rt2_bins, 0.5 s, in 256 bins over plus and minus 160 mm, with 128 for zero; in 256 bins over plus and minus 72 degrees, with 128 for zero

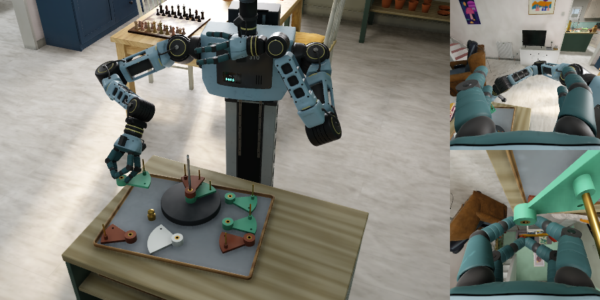R 537 -325 943, 68 -18 -71, 25 97 0, 26, tips 19 -20 130, 19 21 131, -19 5 125, -19 -5 125. L 282 -95 1278, -3 -99 -13, -100 3 -2, 112, tips 19 66 131, 19 -66 131, -19 -66 131, -19 66 131. Base. Camera 1602 237 1889, -79 -16 -59, -20 98 -1

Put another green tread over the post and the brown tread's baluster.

0 128 128 149 128 128 130 230 128 128 128 128 128 128 128 128 128 128 128 128 128 128 128 128 128 128 0 128 128 128 128 128 128 128 128 128 128 128 128 128 128 128
